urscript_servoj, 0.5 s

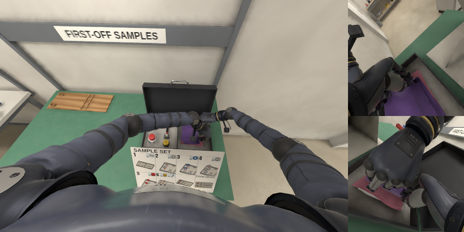R joints 43 30 -70 54 118 -52 -96, 525 -138 908, 2 21 -98, 7 98 21, 0, tips 15 38 125, 23 48 125, 6 48 125, -10 43 56, -22 42 51. L joints 50 -1 -91 59 75 -44 -39, 430 -140 908, 1 10 -100, 7 99 10, 0, tips 12 -36 125, 25 -47 124, 7 -51 127, -10 -43 56, -22 -42 51. Torso joints 941. Base. Head 6 57. Camera 120 7 1638, 54 5 -84, 10 -100 0
servoj([0.7496, 0.5268, -1.2231, 0.9387, 2.0611, -0.9002, -1.6698]) # right
rq_move(255) # right
set_thumb([0.015, 0.038, 0.125]) # right
set_index([0.023, 0.048, 0.125]) # right
set_middle([0.006, 0.048, 0.125]) # right
set_ring([-0.010, 0.043, 0.056]) # right
set_little([-0.022, 0.042, 0.051]) # right
servoj([0.8721, -0.0122, -1.5928, 1.0306, 1.3090, -0.7619, -0.6864]) # left
rq_move(255) # left
set_thumb([0.012, -0.036, 0.125]) # left
set_index([0.025, -0.047, 0.124]) # left
set_middle([0.007, -0.051, 0.127]) # left
set_ring([-0.010, -0.043, 0.056]) # left
set_little([-0.022, -0.042, 0.051]) # left
set_torso([0.941])
set_base([0.000, 0.000, 0.0000])
set_head([0.0996, 0.9992])

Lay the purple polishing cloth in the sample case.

servoj([0.7394, 0.5145, -1.2046, 0.8855, 2.0713, -0.9246, -1.7170]) # right
set_thumb([0.019, 0.068, 0.110]) # right
set_index([0.019, 0.034, 0.118]) # right
set_middle([0.004, 0.035, 0.117]) # right
set_ring([-0.011, 0.044, 0.056]) # right
servoj([0.8619, -0.0668, -1.5954, 0.9512, 1.3098, -0.7633, -0.7060]) # left
set_thumb([0.019, -0.070, 0.110]) # left
set_index([0.019, -0.035, 0.119]) # left
set_middle([0.004, -0.034, 0.117]) # left
set_ring([-0.010, -0.043, 0.055]) # left
set_little([-0.021, -0.041, 0.051]) # left
set_base([0.000, 0.000, 0.0002])
set_head([0.1024, 0.9981])
